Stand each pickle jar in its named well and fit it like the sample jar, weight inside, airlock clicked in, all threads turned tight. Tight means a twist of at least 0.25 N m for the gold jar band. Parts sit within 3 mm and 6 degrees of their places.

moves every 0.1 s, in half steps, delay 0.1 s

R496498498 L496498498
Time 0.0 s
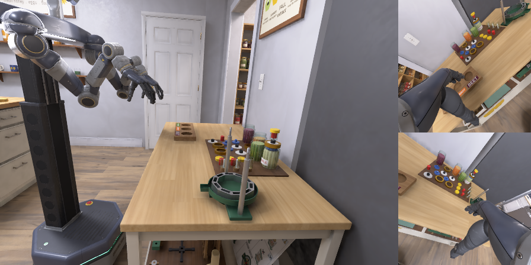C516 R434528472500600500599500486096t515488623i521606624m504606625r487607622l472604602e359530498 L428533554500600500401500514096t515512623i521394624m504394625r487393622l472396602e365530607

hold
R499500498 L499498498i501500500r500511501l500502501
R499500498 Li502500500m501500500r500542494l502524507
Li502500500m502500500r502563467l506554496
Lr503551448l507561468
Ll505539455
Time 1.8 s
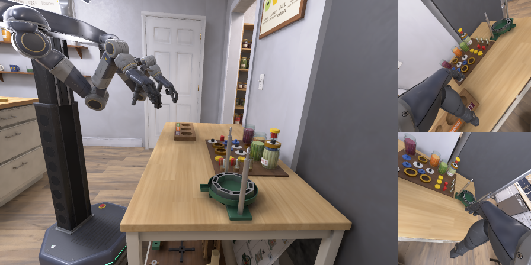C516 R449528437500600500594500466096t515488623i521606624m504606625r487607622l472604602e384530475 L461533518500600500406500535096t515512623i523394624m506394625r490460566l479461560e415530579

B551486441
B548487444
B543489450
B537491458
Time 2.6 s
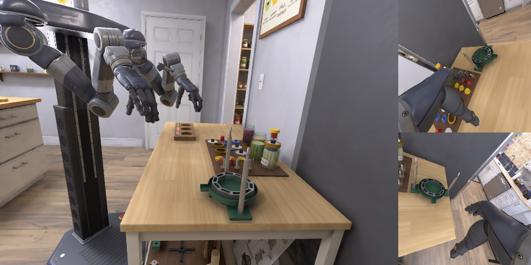C516 R456528388500600500581500442096t515488623i521606624m504606625r487607622l472604602e402530447 L489533463500600500419499558096t515512623i523394624m506394625r490460566l479461560e458530540

hold
hold
hold
hold
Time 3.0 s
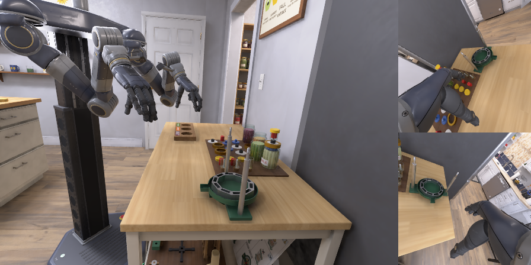C516 R456528390500600500581500442096t515488623i521606624m504606625r487607622l472604602e402530447 L488533464500600500419500558096t515512623i523394624m506394625r490460566l479461560e458530540

hold
hold
hold
hold
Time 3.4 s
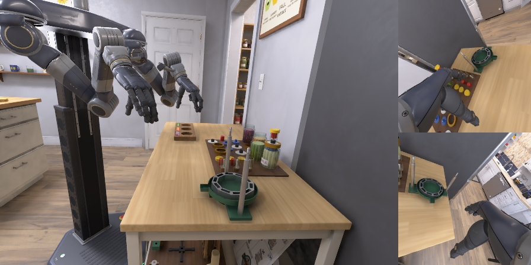C516 R456528389500600500581500442096t515488623i521606624m504606625r487607622l472604602e402530447 L489533464500600500419500558096t515512623i523394624m506394625r490460566l479461560e458530540

L513494500500496500500t500498501i501503501m500502500
L534492502500490500500t500490501i500508501m500510500
L558496504500484500500t500489501m500512500
L576500509500480500500t500493500i500505500m500505500
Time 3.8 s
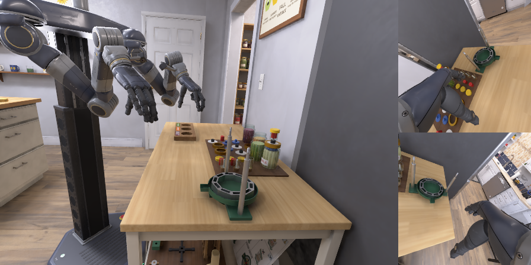C516 R456528389500600500581500442096t515488623i521606624m504606625r487607622l472604602e402530447 L494532464500600500416500554091t515506624i523401626m506400625r490460566l479461560e461528539

L587504510500476500500t500496500i500505500m500504500
L594506510500474497500t500495501i500503500m500503500l500500499e527480493
L596506512500474497500t500489501i500505501m500507500r500500497l500500498e528476491
L596506512500474497500t499500500i500501500m500501500r499500500l500499500e529478486
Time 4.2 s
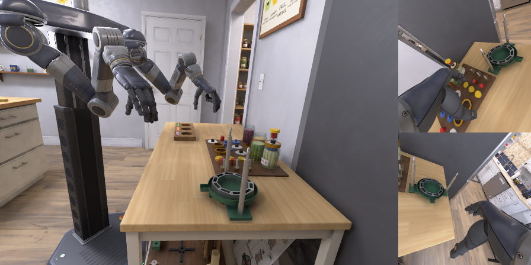C516 R456528389500600500581500442096t515488623i521606624m504606625r487607622l472604602e402530447 L515533467499600500407499538078t515499625i523406625m506406625r490460566l479461559e467524537

L596506509499474498500r500500501l500500501e531478482
L596506509499474498500t500505499r500500501l500500501
L596506512500474497500
L596508512500474497500
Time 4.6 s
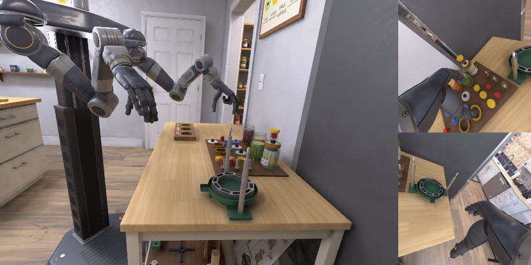C516 R456528389500600500581500442096t515488623i521606624m504606625r487607622l472604602e402530447 L537535469499600500402499519077t515499624i523407625m506407625r490460566l479461560e474519532

L597508510500474497500
L597508510500474497500
L594510510500474497500e537460460
L594510510500474497500e536456454
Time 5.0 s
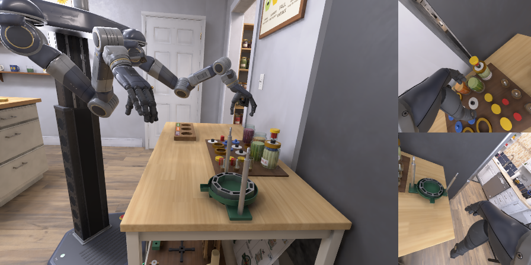C516 R456528389500600500581500442096t515488623i521606624m504606625r487607622l472604602e402530447 L559538471499600500400499499078t515499624i523407625m506407625r490460566l479461560e482511524

L587510510500476497500e531458447
L576512509500480497500
L554514505500484497500
L530512503500490497500
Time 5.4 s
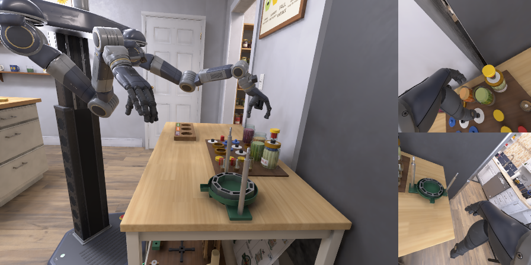C516 R456528389500600500581500442096t515488623i521606624m504606625r487607622l472604602e402530447 L578541473499600500402499482078t515499624i523407625m506407625r490460566l479461560e488503512

L512506503
hold
hold
hold
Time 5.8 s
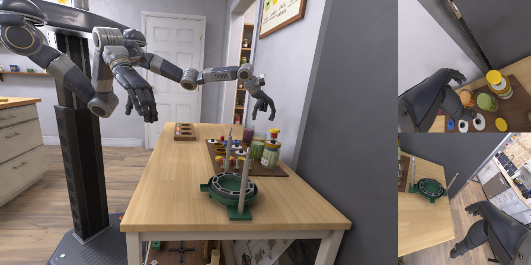C516 R456528389500600500581500442096t515488623i521606624m504606625r487607622l472604602e402530447 L581542474499600500402500479078t515499624i523407625m506407625r490460566l479461560e488502511

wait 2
L496496498
hold
L494496499
L494496499
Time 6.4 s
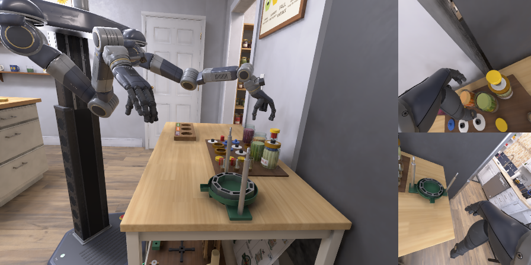C516 R456528389500600500581500442096t515488623i521606624m504606625r487607622l472604602e402530447 L581542474500600500402500479078t515499624i523407625m506407625r490460566l479461560e488502511

hold
hold
R497504500 L497502500
R497516500e502516499 L497514500e500514497
R497530500e504532499 L494530499e502532499
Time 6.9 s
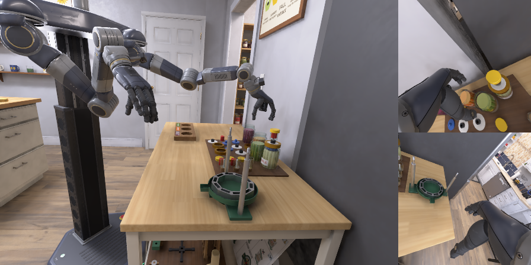C516 R456529389500600500581500442096t515488623i521606624m504606625r487607622l472604602e402532447 L581543474500600500402500479078t515499624i523407625m506407625r490460566l479461560e488503511

R497544500e502542499 L497542500e500542497
R497550500e494548499 L497548500e499544496
R497550500e494546499 L497548500e499544496
R496542498e500542500 L497540500e500542497
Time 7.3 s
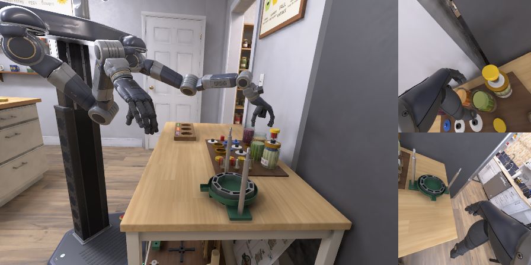C516 R456539389500600500581500442096t515488623i521606624m504606625r487607622l472604602e401542447 L581554474500600500402500479078t515499624i523407625m506407625r490460566l479461560e488513511

R496538501e503540498 L494536499e500540497
R496536501e504538499 L496534501e500538497
R497526500e510530500 L497526500e502534496
R497510500
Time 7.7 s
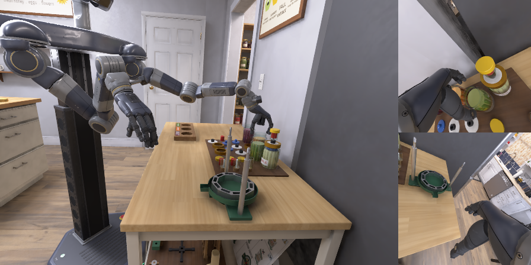C516 R456548389500600500581500442096t515488623i521606624m504606625r487607622l472604602e402551447 L581562474500600500402500479078t515499624i523407625m506407625r490460566l479461560e488522511

hold
L496496501
hold
hold
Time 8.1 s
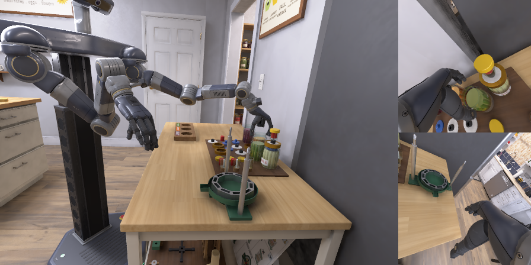C516 R456549389500600500581500442096t515488623i521606624m504606625r487607622l472604602e402551447 L581563474500600500402500479078t515499624i523407625m506407625r490460566l479461560e488522511

L497520502t500494500i500504500m500504500
L497538502t500493500i500505500m500505500
L497536502m500505500
L496522501t500494500i500505500m500505500
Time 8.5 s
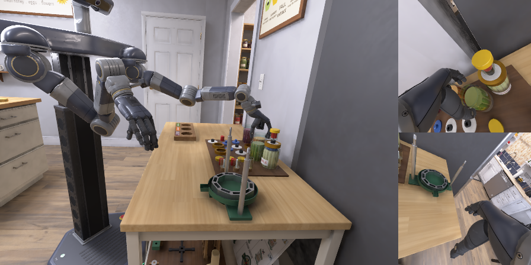C516 R456549389500600500581500442096t515488623i521606624m504606625r487607622l472604602e402551447 L581568474500600500402500479068t515494624i523411625m506411625r490460566l479461560e487525511

L496510501t500494500i500505500m500505500
Lt500499500i500505500m500505500
Li500505500m501505500
Li500505500m501505500
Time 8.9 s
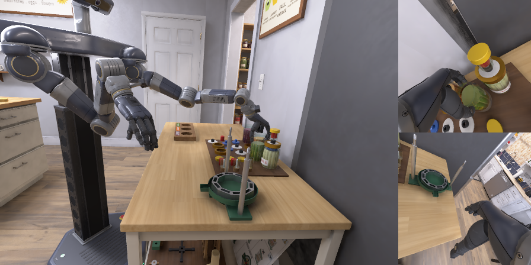C516 R456549389500600500581500442096t515488623i521606624m504606625r487607622l472604602e402551447 L580571474500600500402500479060t515491624i523416625m506416625r490460566l479461560e487526511

Li500499500m500505500
Lt500486500i500505500m500505499r500500499l500500499
Lt501472497i499511499m499510498r500500497l501500497
Lt502462493i499517498m499516496
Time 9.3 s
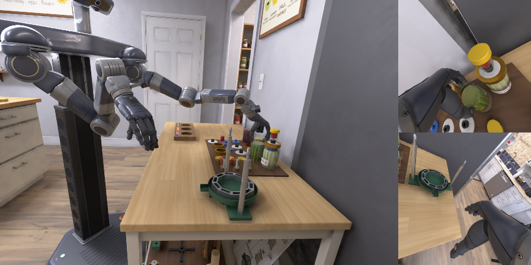C516 R456549389500600500581500442096t515488623i521606624m504606625r487607622l472604602e402551447 L581570474500600500402500479058t515491624i524418626m506418626r490460565l479461559e487526511

Lr500500497l501499497
L497496500t503464492i499518497m500519495r500500497l501500497
L497484500l500500498
L497464500i498518497r500500497l500500498
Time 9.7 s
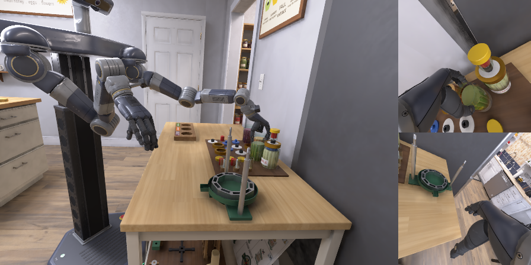C516 R456549389500600500581500442096t515488623i521606624m504606625r487607622l472604602e402551447 L580570474500600500402500479056t515489625i524418626m506418625r490460561l479461555e487526511

L497436500499500498500
R494498499 L497414500r500499497l500499498
L496400501
L492396503500498500500e514450499
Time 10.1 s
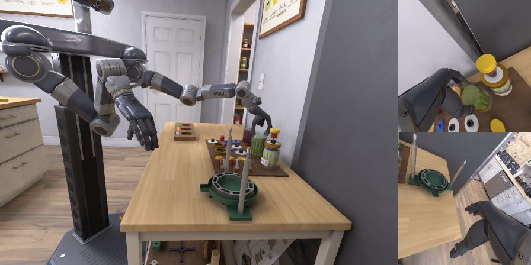C516 R456549389500600500581500442096t515488623i521606624m504606625r487607622l472604602e402551447 L581557475500600500402500479055t515488625i524418626m506418625r490459558l479460553e489520512

L487398510r499499498l500499498e512450506
L483402517500496500500e508454511
L475406531500492500500e506460518
L468414544500488500500r500498499e500468530
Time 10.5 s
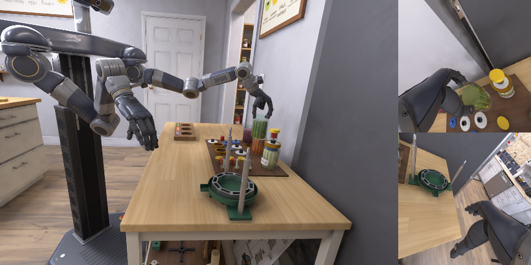C516 R456549389500600500581500442096t515488623i521606624m504606625r487607622l472604602e402551447 L578536477500600500403500476055t515488625i524418626m506418625r490458556l478459551e491510515

L457430556500486500500
L450446567500484500500
L446466575500482500500
L443484577501480502500
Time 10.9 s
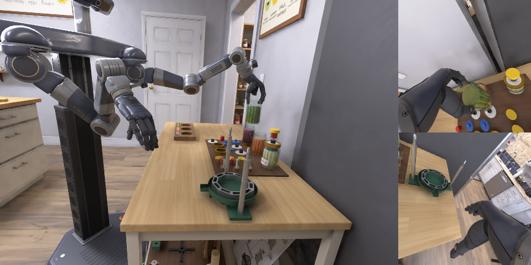C516 R456549389500600500581500442096t515488623i521606624m504606625r487607622l472604602e402551447 L569522491501600500406501465055t515488625i524418626m506418625r490457556l478459551e489510527

L441498578500480503500
L441508578498480501500e470530557
L442516580500480500500e464534556
L442518580501480502500e460532554
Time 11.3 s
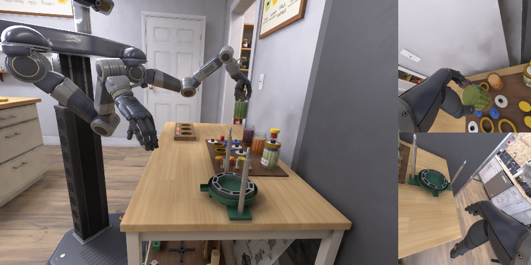C516 R456549389500600500581500442096t515488623i521606624m504606625r487607622l472604602e402551447 L557523509501600499413500451055t515488625i524418626m506418625r490457556l478459551e482517539

L443518577501480502500e460532547
L443520577501480502500e458534544
L443520577498480501500e454534542
L444518576500480500500e453530540
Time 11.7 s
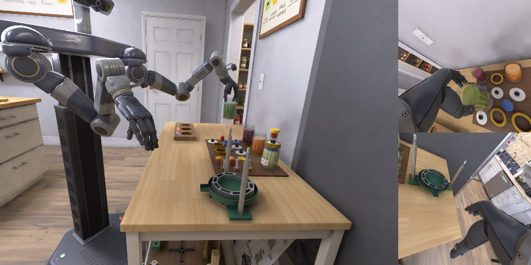C516 R456549389500600500581500442096t515488623i521606624m504606625r487607622l472604602e402551447 L545529526500600500421500439055t515488625i524418626m506418625r490457556l478459551e472524550

L444516576501482502500e450528537
L443518577501482502500e448528534
L443518577500480500500e445528530
L443518577500480500500e446526528
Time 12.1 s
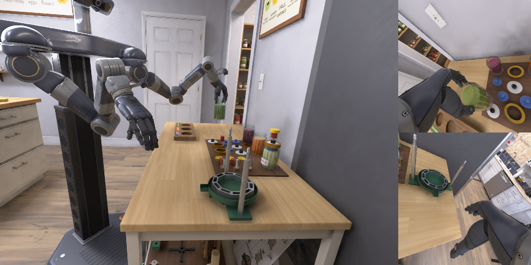C516 R456549389500600500581500442096t515488623i521606624m504606625r487607622l472604602e402551446 L533534544500600500431500428055t515488625i524418626m506418625r490457556l478459551e459531558

L444516576500480500500e445524523
L444516576501480502500e445524520
L444516579501480502500e446522518
L443518577500482500500e443522514
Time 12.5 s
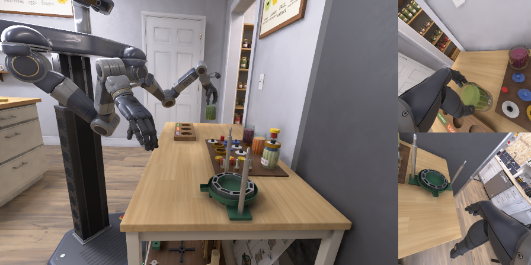C516 R456549389500600500581500442096t515488623i521606624m504606625r487607622l472604602e402551446 L521539561500600500443500418055t515488625i524418626m506418625r490457556l478459551e447537562

L444516576500482500500
L444516576500480500500e460534490
L444518576500480500500e474548472
L444518576500480500500e485548466
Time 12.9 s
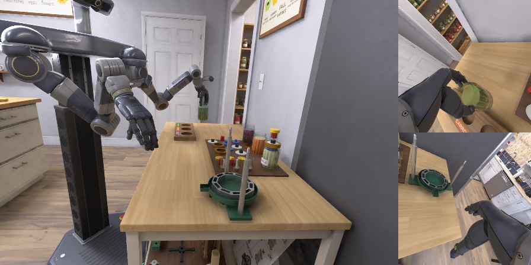C516 R456549389500600500581500442096t515488623i521606624m504606625r487607622l472604602e402551446 L509544579500600500456500410055t515488625i524418626m506418625r490457556l478459551e437545560

L443518577500480500500e491542464
L444520576501480502500t504465491l500499500e497536465
L444520576501480502500e501530467
L444522576500482500500e507524470
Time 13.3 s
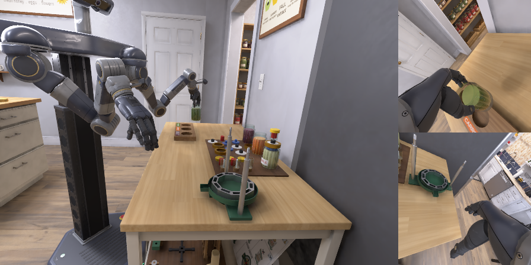C516 R456549389500600500581500442096t515488623i521606624m504606625r487607622l472604602e402551446 L497549596500600499470499405055t515488625i524418626m506418625r490457556l478458551e436553552

L446524575502482499500e511520472
L449528570503482500500e514516475
L455528560501484502500e516512478
L466528548500488500500e517508480
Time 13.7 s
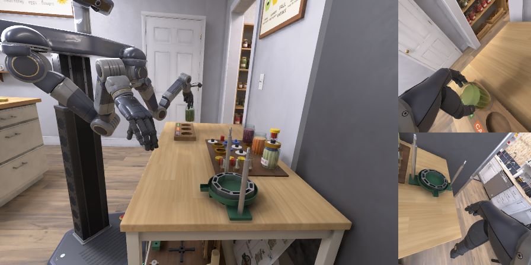C516 R456549389500600500581500442096t515488623i521606624m504606625r487607622l472604602e402551446 L485556613500600499484499401055t516488624i524418626m506418625r490457556l478458551e439557547

L478524531502492499500e515508479
L488518514e511508482
L495508504e507504490
hold
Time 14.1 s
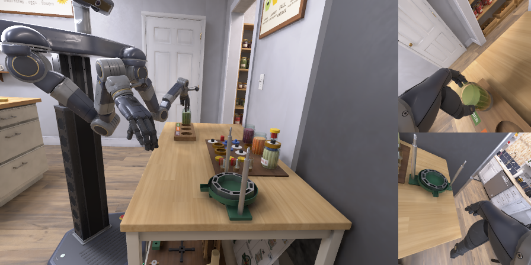C516 R456549389500600500581500442096t515488623i521606624m504606625r487607622l472604602e402551446 L481563619500600499489499401055t516488624i524418626m506418625r490457556l478458551e441558543

hold
hold
hold
hold
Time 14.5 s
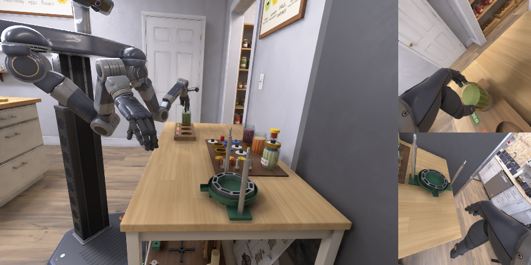C516 R456549389500600500581500442096t515488623i521606624m504606625r487607622l472604602e402551446 L481563619500600500489500401055t516488624i524418626m506418625r490457556l478458551e441558543

L499492498
Lt501465492i497519497
hold
hold
L496496501
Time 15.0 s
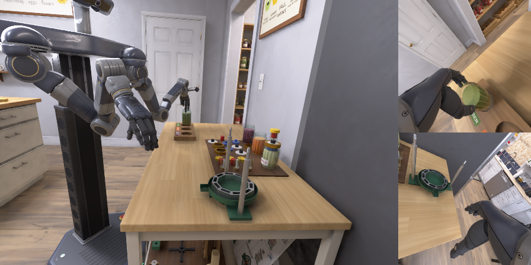C516 R456549389500600500581500442096t515488623i521606624m504606625r487607622l472604602e402551446 L482562619500600500489500401055t515488624i523418626m505418625r490457556l478458551e441558543

L492498503
L490500503e505502494
L491502502e507504490
L494504499e506504491
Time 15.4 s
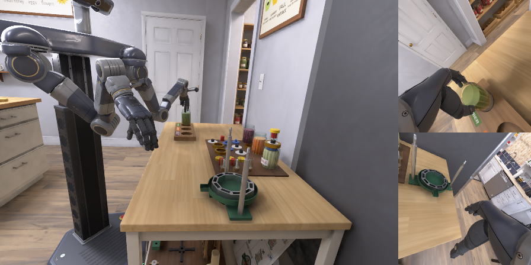C516 R456549389500600500581500442096t515488623i521606624m504606625r487607622l472604602e402551446 L481563620500600500489500401055t515488624i523418626m505418625r490457556l478458551e442558542

L494506499500498500500e504504492
L496508498
L497506500
L496506501
